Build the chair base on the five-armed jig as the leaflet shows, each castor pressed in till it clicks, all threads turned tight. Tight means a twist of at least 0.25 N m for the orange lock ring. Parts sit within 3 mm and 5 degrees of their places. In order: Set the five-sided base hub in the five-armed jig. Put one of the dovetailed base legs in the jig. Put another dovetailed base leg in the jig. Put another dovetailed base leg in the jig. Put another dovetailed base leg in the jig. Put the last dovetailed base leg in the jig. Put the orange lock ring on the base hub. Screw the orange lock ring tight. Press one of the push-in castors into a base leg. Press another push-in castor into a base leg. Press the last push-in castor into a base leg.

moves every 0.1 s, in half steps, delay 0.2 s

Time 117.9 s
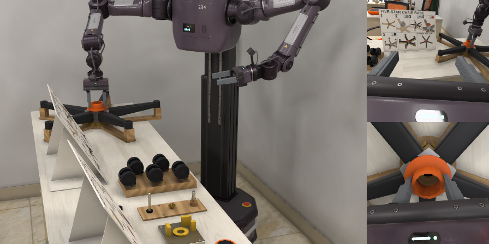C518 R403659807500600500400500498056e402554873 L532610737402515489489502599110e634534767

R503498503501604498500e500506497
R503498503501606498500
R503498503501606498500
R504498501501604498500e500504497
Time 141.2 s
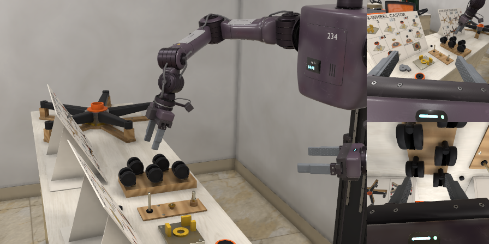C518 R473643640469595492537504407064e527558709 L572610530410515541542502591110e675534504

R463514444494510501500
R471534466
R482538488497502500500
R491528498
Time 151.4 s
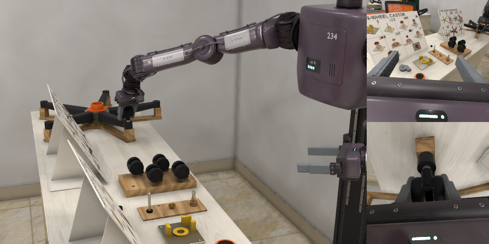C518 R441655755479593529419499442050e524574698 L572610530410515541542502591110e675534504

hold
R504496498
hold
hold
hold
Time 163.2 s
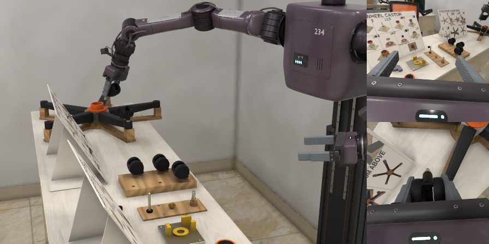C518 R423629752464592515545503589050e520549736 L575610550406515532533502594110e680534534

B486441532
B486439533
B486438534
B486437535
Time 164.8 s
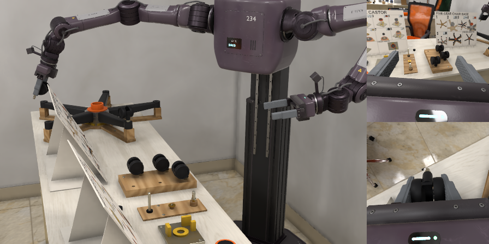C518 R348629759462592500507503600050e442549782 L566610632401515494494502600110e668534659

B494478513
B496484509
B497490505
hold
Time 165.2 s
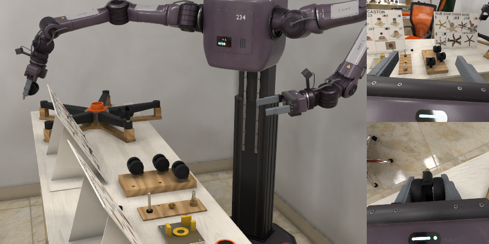C518 R340630757462592498502503600050e435549784 L563610640402515489490502599110e665534669

hold
hold
hold
hold
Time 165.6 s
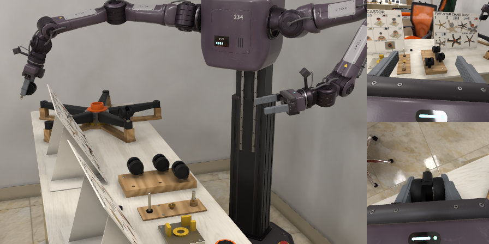C518 R338629757462592498502503600050e433549785 L562610641402515488489502599110e664534672

hold
hold
hold
hold
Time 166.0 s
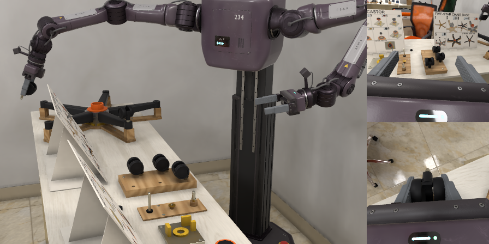C518 R338629757462592498502503600050e433549785 L562610641402515489489502599110e664534672

R514500499505488497500
R527506496510476490500
R541514494515460484500e495508483
R553518492519446477500e492510478
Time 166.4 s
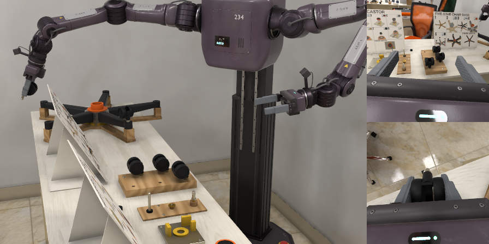C518 R340630757464593498495500600050e433549785 L562610641402515489489502599110e664534672

R564524491520434472500
R571524488517428470500
R567524490514430470500
R558526493509440474500
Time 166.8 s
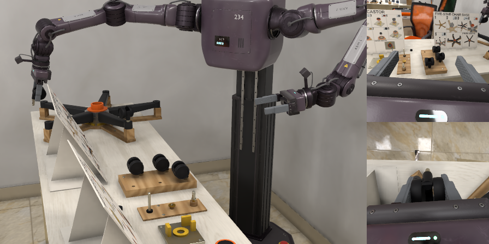C518 R351635755482598499452492587050e432550781 L562610641402515489489502599110e664534672

R542536493505458481500
R527544496503474487500
R514540501
R506528502
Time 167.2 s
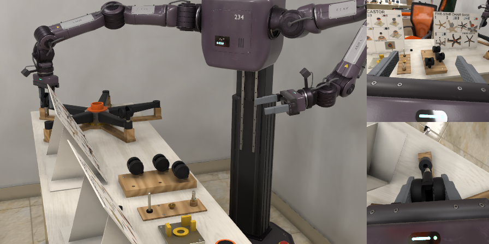C518 R362643753500600502421499561050e431551773 L562610641402515488489502599110e664534672

R504512501
hold
R504496501500498500500
hold
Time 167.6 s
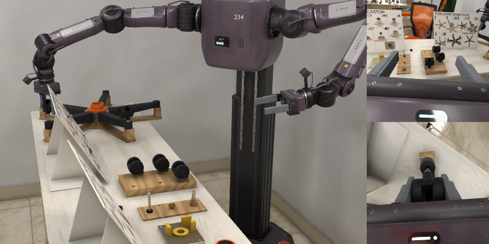C518 R363649753501600502419500559050e431555770 L562610641402515489489502599110e664534672

hold
R502498501
R502500501499500502500
R500500500497500503500
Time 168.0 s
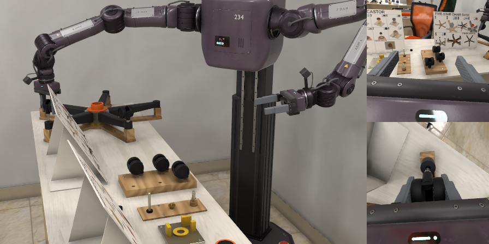C518 R363649753501600502419500558050e431555770 L562610641402515489489502599110e664534672

R500502500497500503500
R502506501
R503508503
R504508501
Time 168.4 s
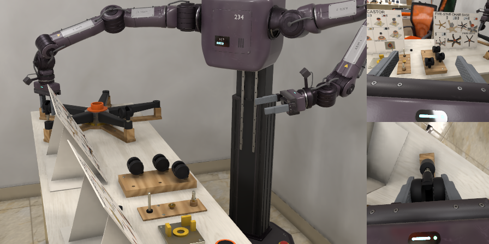C518 R362650753500600501419500558050e431555771 L562610641402515489489502599110e664534672

R504508501
R503508500
R503508500
R503508500
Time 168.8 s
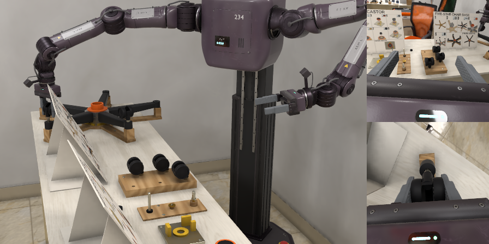C518 R363652753500600501419500558050e431556771 L562610641402515489489502599110e664534672

R503508500
R503508500
R503506500
R503506500
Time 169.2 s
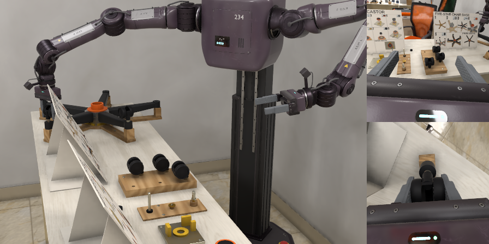C518 R363655753500600501419500558050e431558770 L562610641402515489489502599110e664534672

R503508500
R503512500
R503518500
R503522500
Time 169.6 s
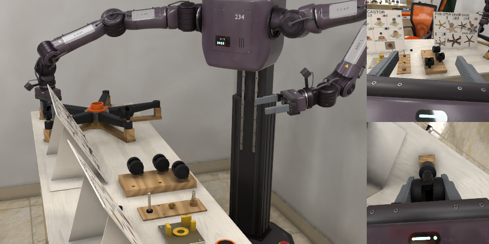C518 R363656753499600500419499559050e431559770 L563610641402514489489502599110e664534672

R503524500
R500502500
hold
hold
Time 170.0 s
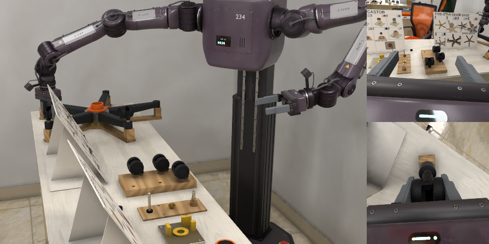C518 R363656753500600500419500558050e431559769 L563610641402514489489502599110e664534672

hold
hold
hold
R502498501500500500500
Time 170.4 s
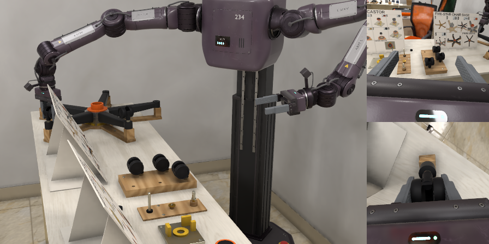C518 R363656753500600500419500559050e431559769 L563610641402515489489502599110e664534672

hold
hold
hold
hold
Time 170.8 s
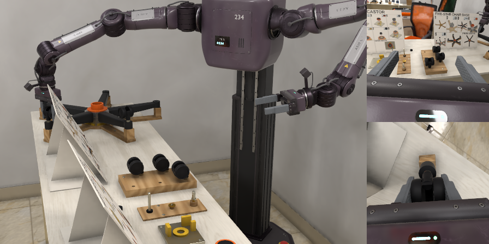C518 R363656753500600500419500559050e431559770 L562610641402515489489502599110e664534672

hold
hold
hold
R502498501500500500516
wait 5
R505492504
R506474502
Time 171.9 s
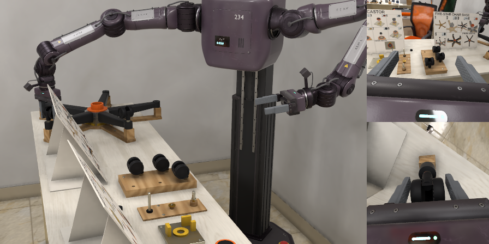C518 R362656753500600500419500559066e431559770 L562610641402515489489502599110e664534672

R504454501
R503436500502498501500
R506426499
R516424493
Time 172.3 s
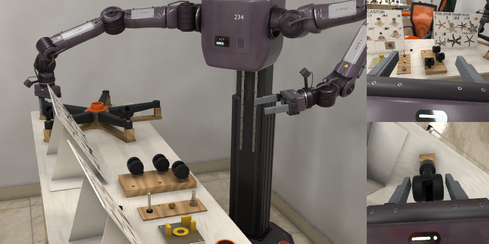C518 R363649753500600500419500558066e431554773 L562610641402515489489502599110e664534672

R532430482500498503500e506478549
R558442467501492506500e512496571
R578452455501488508500e516504572
R582460450502488510500e517496552
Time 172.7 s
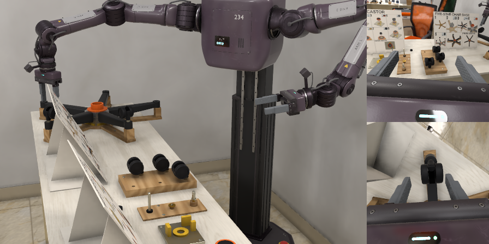C518 R366635750498600501418498557066e432549781 L562610641402515489489502599110e664534672

R579466451502488510500e512486530
R583470446502486507500e509480518
R593474439502480507500e506472505
R598478433502470507500e501474493
